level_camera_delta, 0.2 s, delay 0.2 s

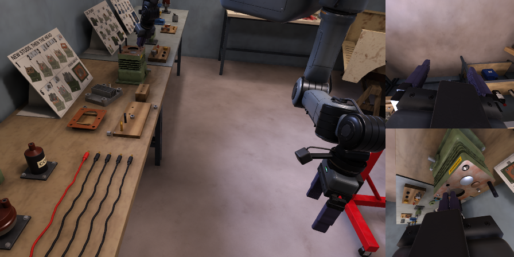R -246 471 1460, -32 87 38, -76 0 -65, 7. L 324 480 408, -11 99 -6, -26 -9 -96, 94. Base. Camera 673, 5 57 82, 100 -8 0

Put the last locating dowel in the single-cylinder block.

R500503501500500500493 L500500500 B500500500
